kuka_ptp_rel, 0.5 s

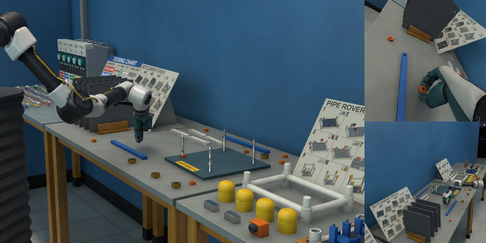R joints 14 34 83 52 -65 -32, 494 -408 45, 0 0 -100, 91 42 0, 13, tips 14 32 124, 24 61 126, 6 59 125, -10 40 61, -21 40 55. Torso joints 397. Base. Camera -1447 -1433 615, 90 38 -22, 39 -92 0

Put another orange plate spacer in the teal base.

PTP_REL {A1 1.51, A2 7.70, A3 4.33, A4 17.20, A5 -14.22, A6 -18.35}
GRIP(0.5)
SET_ring({ring_x 0.1, ring_y 1.0, ring_z -2.5})
SET_little({little_x -0.6, little_y -0.2, little_z -2.6})
